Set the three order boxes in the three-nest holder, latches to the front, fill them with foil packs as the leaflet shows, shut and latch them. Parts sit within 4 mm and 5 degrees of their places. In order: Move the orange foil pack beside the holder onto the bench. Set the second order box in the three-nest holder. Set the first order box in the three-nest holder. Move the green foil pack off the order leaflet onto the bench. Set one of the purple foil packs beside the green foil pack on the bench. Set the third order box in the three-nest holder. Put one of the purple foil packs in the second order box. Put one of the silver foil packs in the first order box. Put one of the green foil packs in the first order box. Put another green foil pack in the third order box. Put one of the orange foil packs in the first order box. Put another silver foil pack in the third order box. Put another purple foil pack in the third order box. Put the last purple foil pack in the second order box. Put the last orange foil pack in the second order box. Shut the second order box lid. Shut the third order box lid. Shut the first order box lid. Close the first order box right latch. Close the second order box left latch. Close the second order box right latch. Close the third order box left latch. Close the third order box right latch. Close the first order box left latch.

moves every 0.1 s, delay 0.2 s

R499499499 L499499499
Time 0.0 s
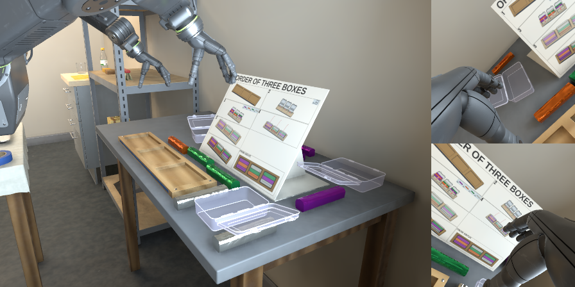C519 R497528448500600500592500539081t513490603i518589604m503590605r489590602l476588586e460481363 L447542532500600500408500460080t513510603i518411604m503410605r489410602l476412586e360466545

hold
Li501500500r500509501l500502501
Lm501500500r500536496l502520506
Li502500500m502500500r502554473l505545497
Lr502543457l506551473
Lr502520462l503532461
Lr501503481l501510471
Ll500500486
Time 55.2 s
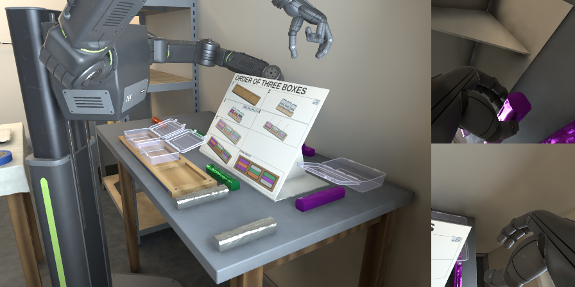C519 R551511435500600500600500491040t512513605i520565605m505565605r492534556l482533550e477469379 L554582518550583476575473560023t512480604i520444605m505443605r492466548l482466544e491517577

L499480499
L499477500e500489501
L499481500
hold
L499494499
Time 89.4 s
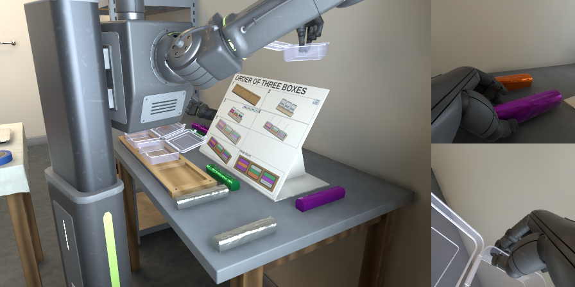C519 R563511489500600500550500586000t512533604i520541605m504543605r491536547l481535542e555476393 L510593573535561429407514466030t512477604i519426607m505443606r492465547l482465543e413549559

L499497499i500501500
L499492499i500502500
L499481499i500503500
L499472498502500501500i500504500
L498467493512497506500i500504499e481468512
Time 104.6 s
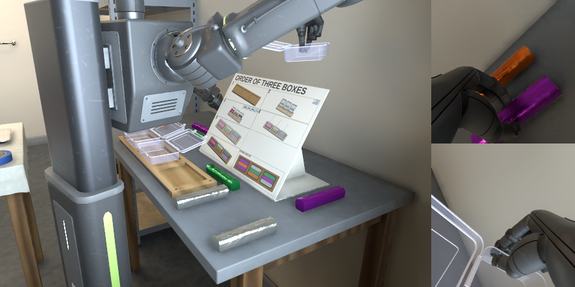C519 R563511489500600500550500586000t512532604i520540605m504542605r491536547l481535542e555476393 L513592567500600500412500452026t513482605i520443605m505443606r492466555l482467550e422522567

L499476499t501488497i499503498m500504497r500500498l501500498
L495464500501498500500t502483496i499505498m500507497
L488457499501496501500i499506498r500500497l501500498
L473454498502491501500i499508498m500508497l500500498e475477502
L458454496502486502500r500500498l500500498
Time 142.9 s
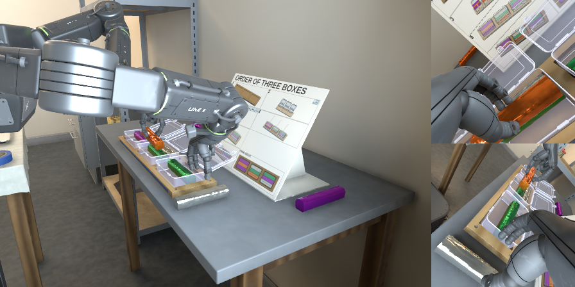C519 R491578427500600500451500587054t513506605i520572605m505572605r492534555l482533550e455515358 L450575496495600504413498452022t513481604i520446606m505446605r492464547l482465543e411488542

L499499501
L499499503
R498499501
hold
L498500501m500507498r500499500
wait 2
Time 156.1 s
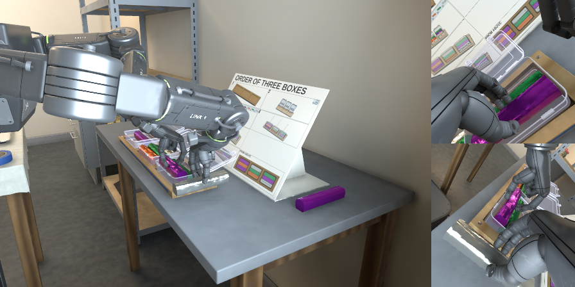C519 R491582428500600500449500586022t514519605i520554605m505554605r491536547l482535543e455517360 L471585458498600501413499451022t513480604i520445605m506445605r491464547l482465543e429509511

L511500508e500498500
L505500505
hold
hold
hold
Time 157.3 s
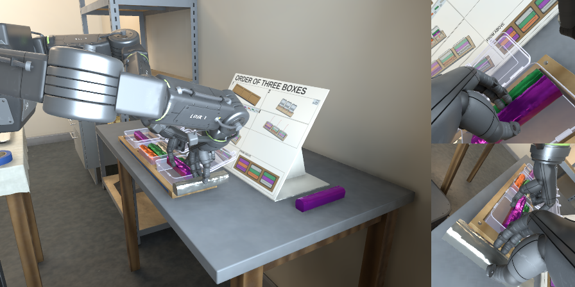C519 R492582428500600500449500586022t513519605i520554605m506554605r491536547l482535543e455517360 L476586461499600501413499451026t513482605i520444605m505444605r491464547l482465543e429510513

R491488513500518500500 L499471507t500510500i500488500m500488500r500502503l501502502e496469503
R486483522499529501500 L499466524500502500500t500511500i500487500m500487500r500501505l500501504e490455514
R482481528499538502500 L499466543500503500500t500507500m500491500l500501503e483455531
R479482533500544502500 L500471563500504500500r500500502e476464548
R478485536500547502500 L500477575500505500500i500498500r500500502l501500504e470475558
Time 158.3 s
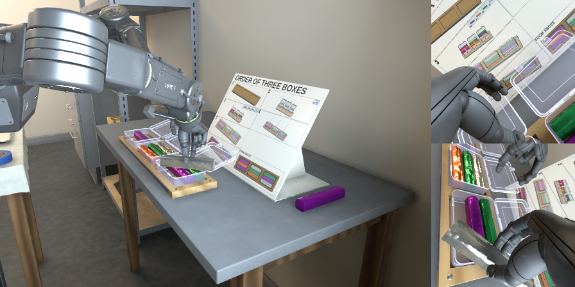C519 R482575444496600499526502597022t513520604i520554605m506554605r491536547l482535543e453506356 L477570491499600501410500457054t513494605i520427605m505428605r492466554l482467550e416492537

R482500531504547500500 L501498584500505500500r500500501e456516546
R486501525504540500500 L501500585500505499500e458519540
R490501519503530499500 L501502585500505499500
R494501511502519499500 L500504584500505499500
L500505579500505499500
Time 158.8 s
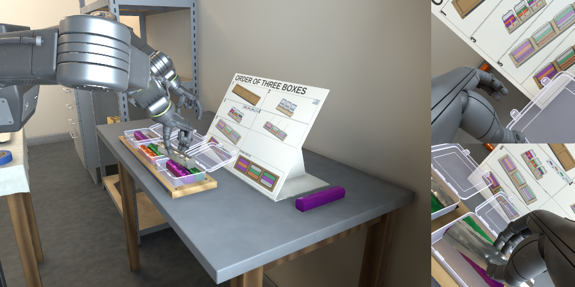C519 R474575457495600505578501563022t513519605i520554605m505554605r491536547l482535543e459509367 L478569524499600500407499464054t513494605i520427605m505428605r492466555l482467550e398495557

R498500501 L500505566501504499500
L500505551501503499500
L500503531e494511505
hold
L499500505
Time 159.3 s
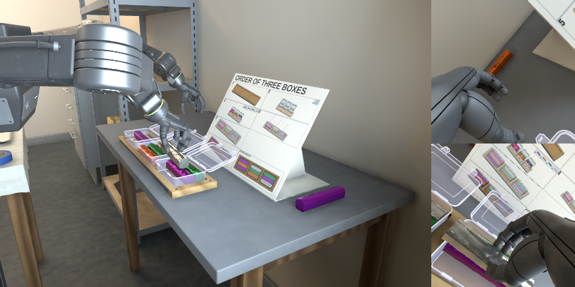C519 R472575460497600508587499549022t513519605i520554605m505554605r491536547l482535543e461511372 L478571554500600500405500470054t513494605i520427605m505428605r492466556l482467550e387501565

L499500501500500500500
L499499499
hold
hold
hold
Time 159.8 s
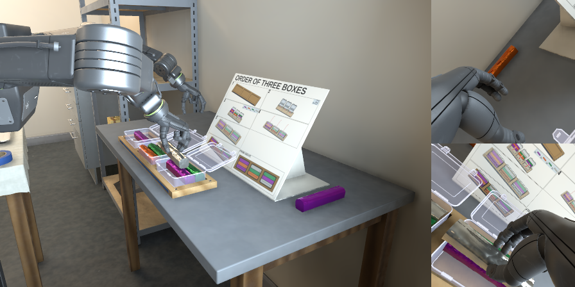C519 R472575460496600507587499549022t513519605i520554605m505554605r491536547l482535543e461511372 L478571558500600500404500471054t513494605i520427605m505428605r492466556l482467550e385503566

hold
R499499498 L499499497
hold
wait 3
R494505496
R489511493
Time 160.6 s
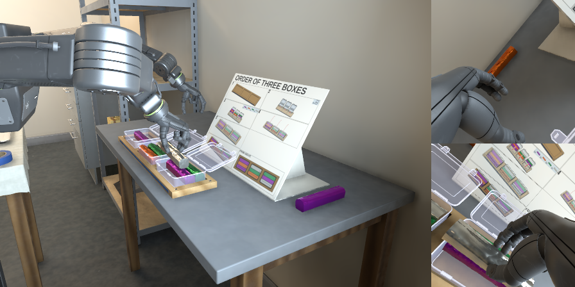C519 R472575459496600507587499549022t513519605i520554605m505554605r491536547l482535543e461511371 L478571557500600500404500471054t513494605i520427605m505428605r492466556l482467550e386503566

R487515492
R491514494
R496512494
R499509494499500500500
R500508496496500498500t503516496
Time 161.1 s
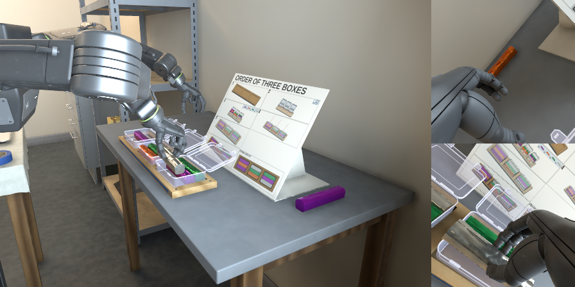C519 R469579457497600508587499549022t513519605i520554605m505554605r491536547l482535543e460513370 L478571557500600500404500471054t513494605i520427605m505428605r492466556l482467550e386503566

R499508499493500497500
R498509501493500496500e506500517
R498509502495500497500e505500515
R498507502497500498500
hold
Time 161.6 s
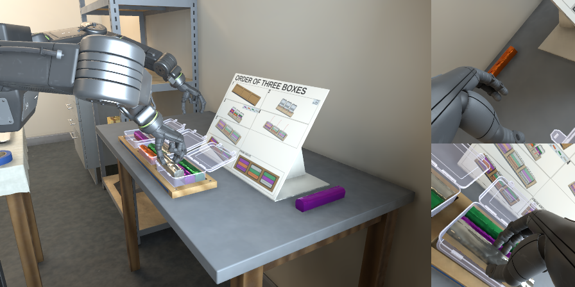C519 R469583456499600502587500549022t514519605i520554605m505554605r491536547l482535543e461515372 L478571557500600500404500471054t513494605i520427605m505428605r492466556l482467550e386503566

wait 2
R499499499
hold
Rt501508499i499496499m500496499
R499500499t501500500i500499500m500499500
Rt500499500i500501500m500501500
Rt500499500i500502500m500502500
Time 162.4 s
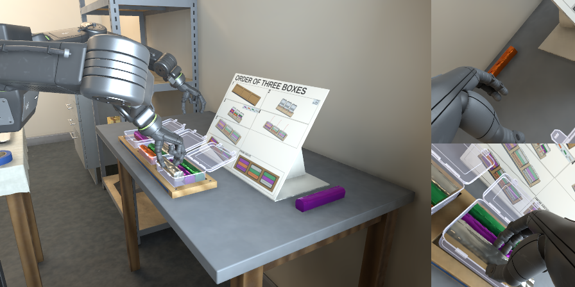C519 R469585457501600499587500550022t514519605i520554605m505554605r491536547l482535543e462515375 L478571557500600500404500471054t513494605i520427605m505428605r492466556l482467550e386503566

R499499499t500499500i500502500m500502500
R499496499t500498500i500503500m500503500
R500487499t500493500i500509500m500510500r500500502l500499502
R500476498500499500500t499495500r500499503
R506468491500492500500t499498500r500499506l500498505
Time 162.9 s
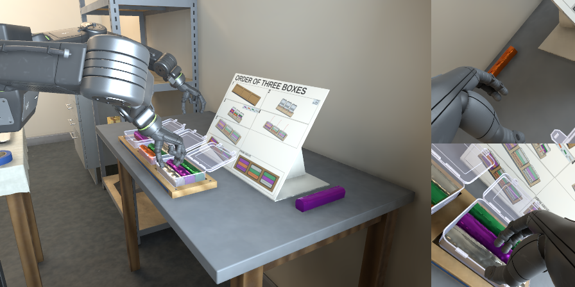C519 R469585457501600499587500549028t514516605i520557606m505557606r491536547l482535543e462515375 L478571557500600500404500471054t513494605i520427605m505428605r492466556l482467550e386503566

R516464477500480500500r500499505l500499503
R527467462500468501500r500500503l500500503
R535472449500460501500r500500502e463477436
R540479443501458501500
R544484441502458500500l501500501
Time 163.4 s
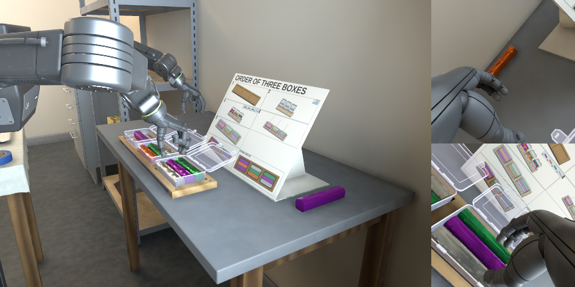C519 R473574451500600498577501563041t513512605i520565606m505566606r492534553l481533548e457508364 L478571558500600500404500471054t513494605i520427605m505428605r492466556l482467550e386503566

R546489441502459500500r500500501
R548494440502458499500
R547498438502457499500r500499501l500499501
R545502439502454500500
R541504443502455500500e520514522
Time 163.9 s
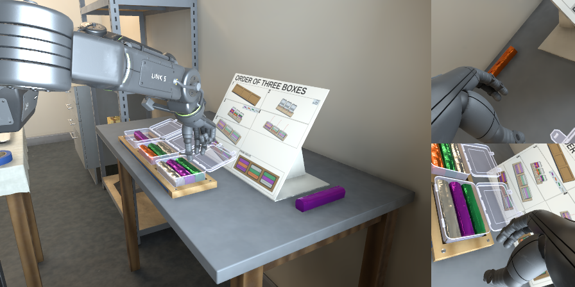C519 R490569428499600498531502595041t513512605i520565606m505566606r492534555l482534549e445506346 L478571557500600500404500471054t513494605i520427605m505428605r492466556l482467550e386503566

R532506455502461500500e522509527
R522505469501470500500e520508526
R511504483500481500500e513505519
hold
hold
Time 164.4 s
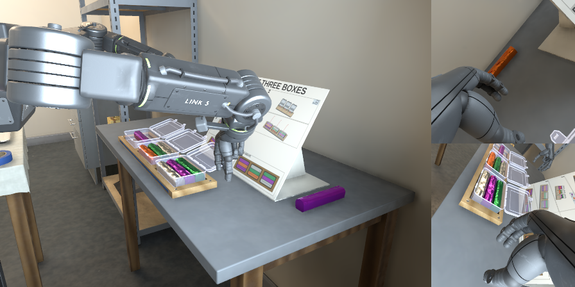C519 R506570407500600501476499597041t513512605i520565606m505566606r492533556l482533550e450512352 L478571557500600500404500471054t513494605i520427605m505428605r492466556l482467550e386503566

R499499500
hold
hold
hold
hold
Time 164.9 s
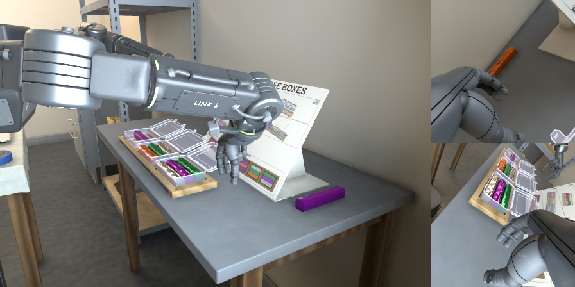C519 R508571405500600500468500595041t513512605i520565606m505566606r492533556l482533550e452512354 L478571557500600500404500471054t513494605i520427605m505428605r492466556l482467550e386503566

hold
R498499501
hold
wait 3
B504497502
B512490507
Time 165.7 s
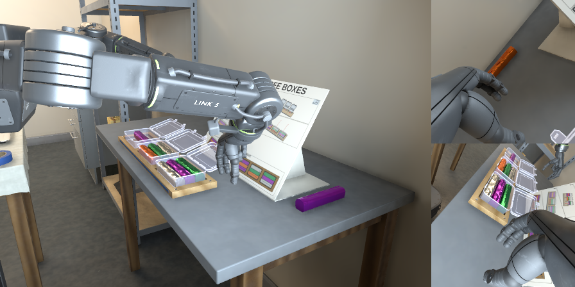C519 R507571406500600500468500595041t513512605i520565606m505566606r492533556l482533550e452512354 L478571557500600500404500471054t513494605i520427605m505428605r492466556l482467550e386503566

B522482514
B533474521
B542468526
B548463530
B550460531
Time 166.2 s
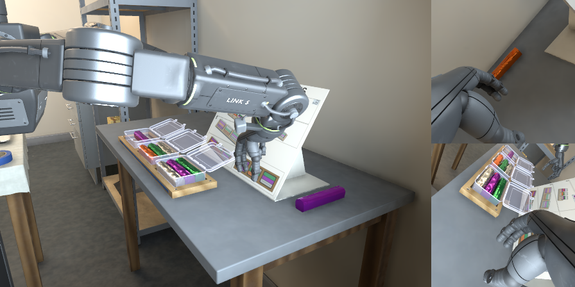C519 R521570408500600500464500593041t513512605i520565606m505566606r492533556l482533550e465512355 L485571559500600500406500466054t513494605i520427605m505428605r492466556l482467550e391503563

B551460532
B549462530
L498499500 B544466528
B537471523
B528478518
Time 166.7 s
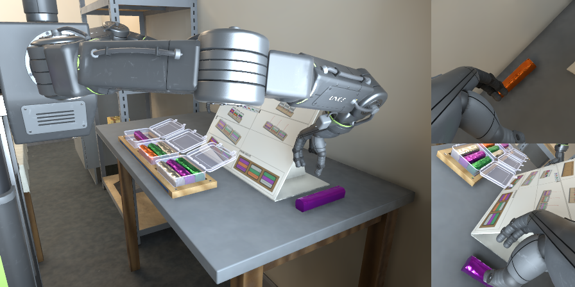C519 R555571417499600500454500589041t513512605i520565606m505566606r492533556l482533550e505512357 L503571562500600500410500456054t513494605i520427605m505428605r492466556l482467550e408503557

B517486511
hold
hold
hold
hold
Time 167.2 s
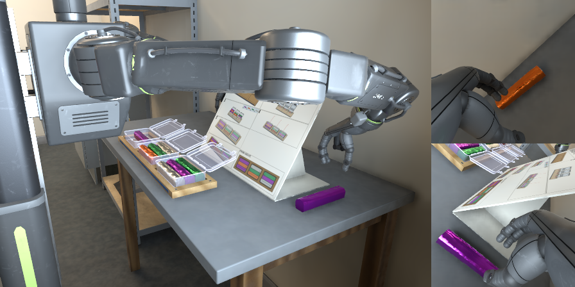C519 R569571422499600500450500586041t513512605i520565606m505566606r492533556l482533550e524512360 L510571565500600500412500452054t513494605i520427605m505428605r492466556l482467550e416503555

hold
hold
hold
hold
hold
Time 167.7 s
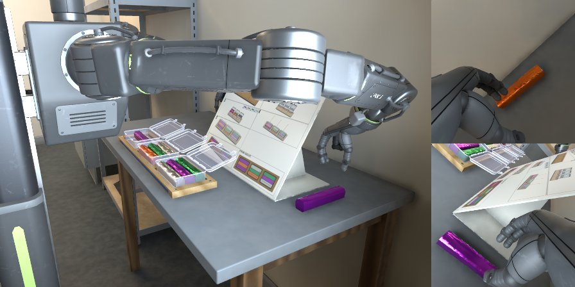C519 R568571422499600500450500586041t513512605i520565606m505566606r492533556l482533550e524512361 L509571565500600500412500452054t513494605i520427605m505428605r492466556l482467550e417503555

hold
hold
R498509495 L506498507
R497519492 L513498514500501500500
R494527495500501500500 L525503521
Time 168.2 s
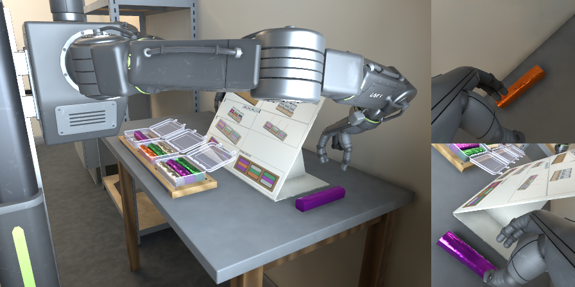C519 R568571422500600500450500586041t513512605i520565606m505566606r492533556l482533550e524512361 L509571565500600500412500452054t513494605i520427605m505428605r492466556l482467550e417503555

R492531501 L536510523500502500500
R490530510 L545516518
R488529515 L549517510
R490525514 L543515503
R493521509 L533511499
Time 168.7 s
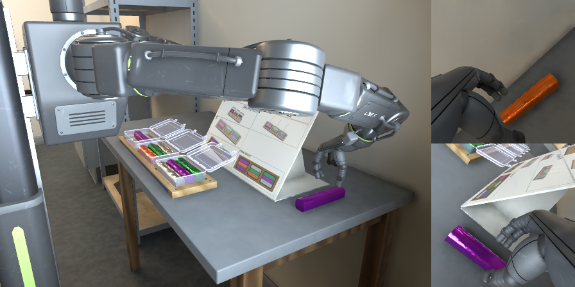C519 R566582422499600500450500587041t513512605i520565606m505566606r492533556l482533550e524516360 L522574572499600499411499454054t513494605i520427605m505428605r492466556l482467550e427507552

R496518504e503505509 L519507499
R497516501e502506507
R498511500e502504506 L502501500501500499500
R498506500
hold
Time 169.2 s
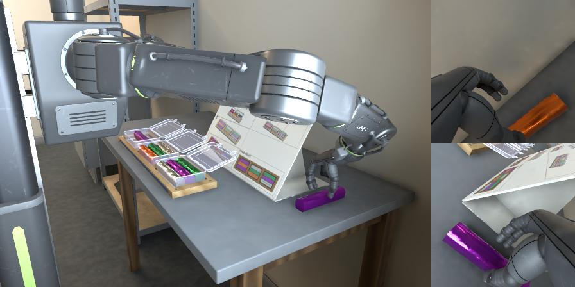C519 R564590425499600500450500587041t513512605i520565606m505566606r492533556l482533550e525519363 L532578573499600499411499454054t513494605i520427605m505428605r492466556l482467550e441513545

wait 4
L498499500
L497499501
hold
L498499500
hold
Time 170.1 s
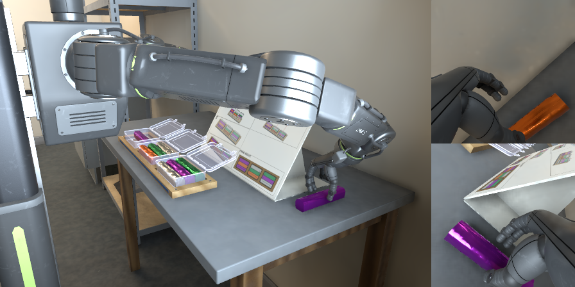C519 R564591425500600500450500587041t513512605i520565606m505566606r492533556l482533550e525520363 L532578573500600500411500454054t513494605i520427605m505428605r492466556l482467550e441514545

hold
R499500500t500506500i500494500m500494500 L498516501t500496500i500505500m500505500e507509496
R499501500 L497531503500499500500e509516493
Rt500506500i500494500m500494500 L496540503t500496500i500505500m500505500
Rt500505500i500494500m500494500 L497537502t500496500i500505500m500505500
Rt500505500i500494500m500494500 L498525500t500496500i500505500m500505500
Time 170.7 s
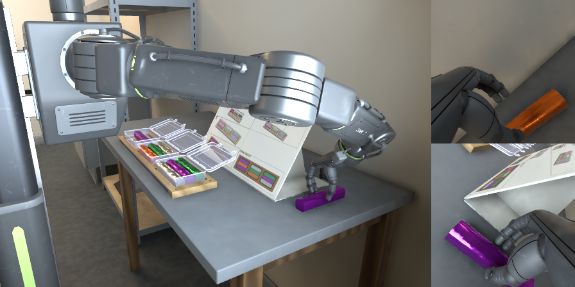C519 R564592425500600500450500587031t513517605i520560606m505561606r492533556l482533550e525520363 L532584574500600500411500454046t513491605i520432605m505432605r492466556l482467550e442515545

Rt500503499i500494499m500493499 Lt500496500i500505500m500505500
Rt500504499i499497499m500498499 Lt500496500i500505500m500505500
R499498500t501511498i499496499m500496498r500500499l500500499 Lt500496500i500505500m500505500
R499490499t501517495i499494498m500495497r500500497l501500498 Lt500495500i500505500m500505500
R501480497t502518495i499492498m500493497 Lt500495500i500506500m500505500
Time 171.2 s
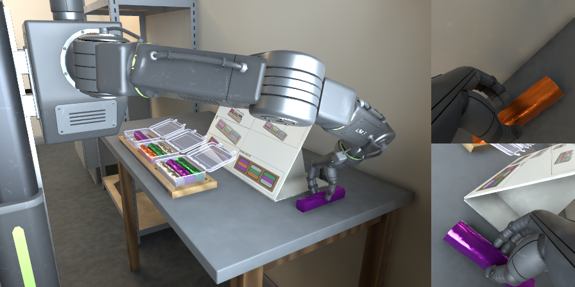C519 R564592425500600500450500587025t513519605i520555605m505556606r492533556l482533550e525520363 L532592574500600500412500453033t513485605i520439605m505439605r492466556l482467550e444521543

R504473490m499492497l501501498 Lt500495500i500506500m500505500
R506471483i498491498r500500498l501500498 L498497499t500499500i500506500m500503500
R495473478500503500500r500500498 L498487499t500494499i499502499m500502499
R479475477500506500500r500500498l500500498 L497474499t501487497i499504498m500504498r500500498l500500498
R457478478500510500500 L490461499t501482495i499505497m500506497
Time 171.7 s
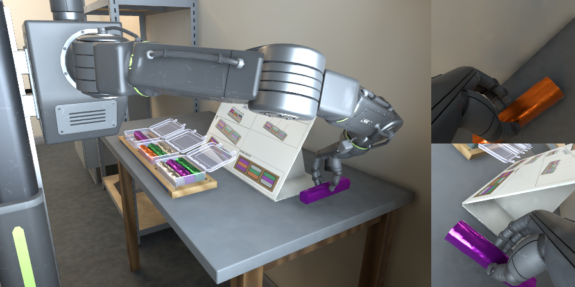C519 R565584422500600500450500587022t513521604i520556606m505556605r492533552l483533547e524517361 L532592574500600500412500453025t513483605i520446606m505445606r492466556l482467550e444521543

R440479481500514500500t501516496r500500498l500500498 L480452499t501484496i499507498r500500497l501500498
R429480486500518500500 L466446498t501484496i499509498m499508497l501500498e461461521
R424481494500521500500 L455442495t501485496r500500498e449458522
R424482508501526501500r500501498l500501499 L449442487r500500498l500500498e443458519
R429482523501531501500 L450446478
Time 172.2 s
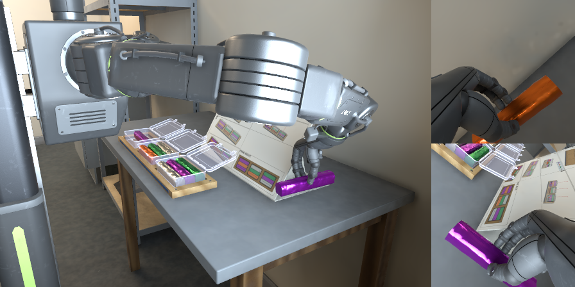C519 R547576414501600499466501594022t513521604i519556606m505556605r492533549l482533545e512514341 L526576574500600501412500453022t513480604i520445605m505445605r492466552l483467547e436511548

R440485541501536501500 L458457474r500500498l500500498
R453487556501538501500e517494516 L468469476
R467491568502540500500e541489542 L480482484r500500498l500499498
R476495574502540500500e555486563
R480499575502542500500e559490582 L495497497
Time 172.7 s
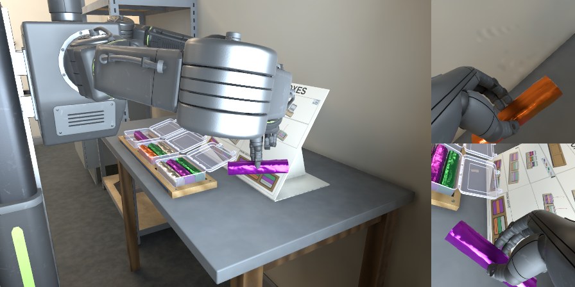C519 R523570426500600497510503599022t513521604i519556606m505556605r492534548l482534544e503514332 L509557566501600501412501453022t513480604i520445605m505445605r492466550l482467545e415498554

R480502571503542499500e555494592 Lr500499499l500499499
R480503558503537499500
R481502542503529498500
R486502524503519499500
Lr499499499
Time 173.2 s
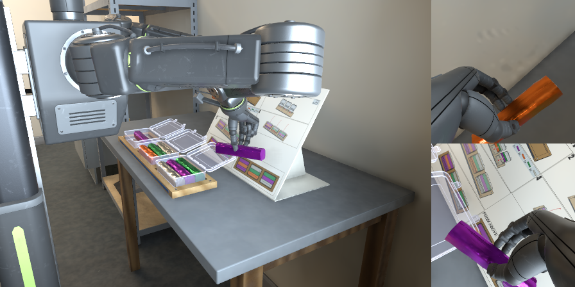C519 R515570453499600498560502580022t513521604i519556606m505556605r492534548l482534544e524510361 L508556565500600500412500453022t513480604i520445605m505445605r492465548l482465543e413496554

R497500503
hold
hold
hold
Rt500516496i500491497m500493498r499501499l500501499
hold
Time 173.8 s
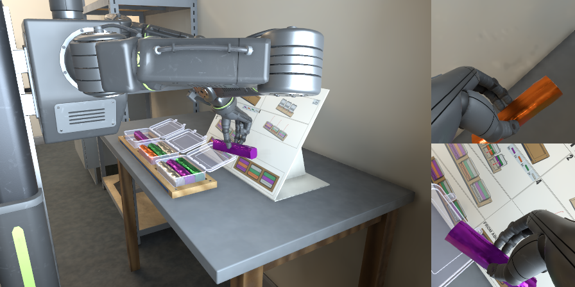C519 R513571457500600501570500572022t513521604i519556606m505556605r492534548l482534544e528512372 L508556565500600500412500453022t513480604i520445605m505445605r491465547l482465543e413496554

R500500498 L500499499
hold
hold
R500500499
hold
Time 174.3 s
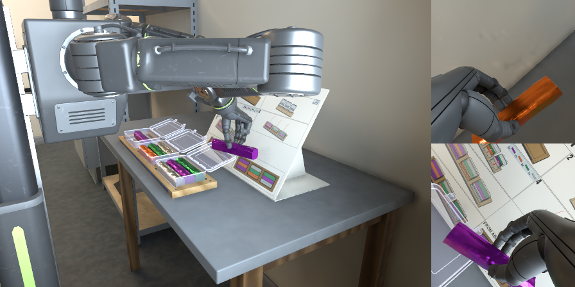C519 R513571457500600500569500572022t511521605i521555605m505556606r491535547l482535543e528512372 L508556565500600500412500453022t513480604i520445605m505445605r491465547l482465543e413496554

Rt503516496r500501500
hold
B498502500
B492507500
B483514500
L496498499 B473522499
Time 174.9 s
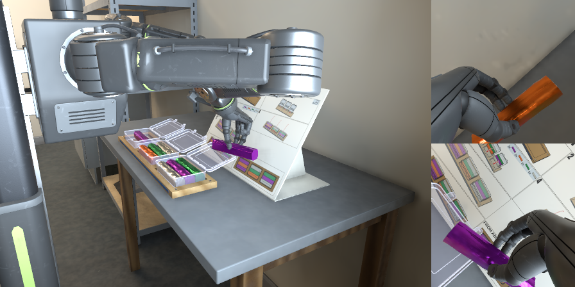C519 R513571457500600501569500572022t512521605i521555605m505556606r491536547l482535543e527512372 L508556565500600500412500453022t513480604i520445605m505445605r491465547l482465543e413496554

R495498500499500499500 B465528499
B458534499
R498499501t503517496i498492498 B452539500
B448542499
B447543499
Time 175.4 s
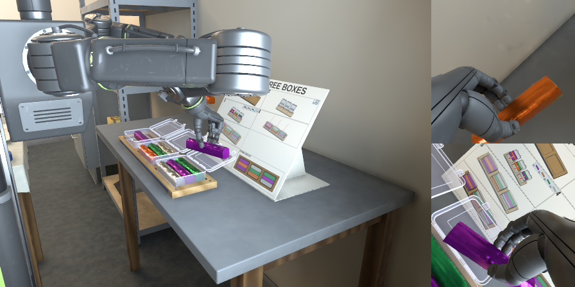C519 R491571460500600500570500572022t512521605i521555605m505556606r491536547l482535543e509512375 L486556567500600500412500453022t513480604i520445605m505445605r491465547l482465543e394496557

B447543499
B448542499
R500500499 B452540499
B457535499
B463530500
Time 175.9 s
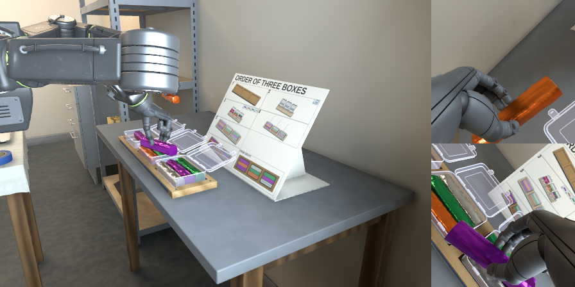C519 R456571466500600500570500571022t513521605i520556606m505556606r491536547l482535543e474512380 L452556573500600500411500454022t513480604i520445605m505445605r491465547l482465543e360496563

B471523500
B480516500
B490509499
hold
hold
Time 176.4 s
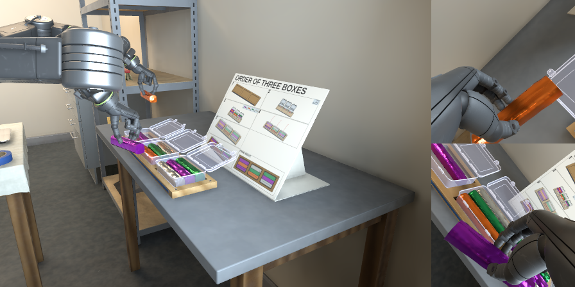C519 R436571469500600500570500571022t513521605i520556606m505556606r491536547l482535543e452512383 L432556576500600500411500454022t513480604i520445605m505445605r491465547l482465543e339496566

hold
hold
hold
hold
hold
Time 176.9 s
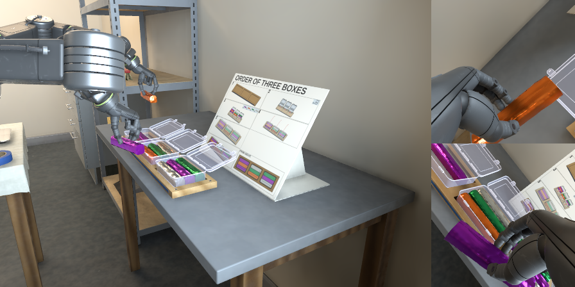C519 R437571469500600500570500571022t513521605i520556606m505556606r491536547l482535543e451512383 L432556576500600500411500454022t513480604i520445605m505445605r491465547l482465543e337496567

hold
hold
hold
L498499486501499500500
L497500471502499501500
